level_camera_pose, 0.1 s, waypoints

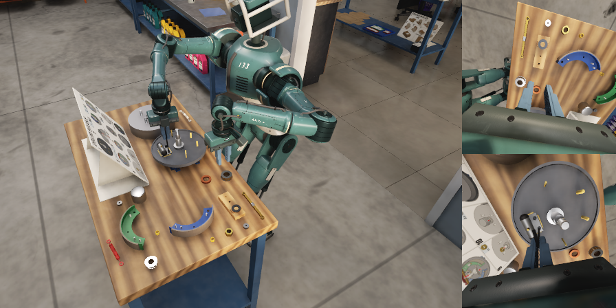R -255 804 1008, 0 100 0, 94 0 35, 4. L -22 740 803, 0 100 1, -86 1 -50, 22. Base. Camera 947, 0 67 75, 100 -1 0
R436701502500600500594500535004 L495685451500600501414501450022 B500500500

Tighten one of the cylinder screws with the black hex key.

R436702502500600500594500535000 L494685451499600503414501449022 B499500500
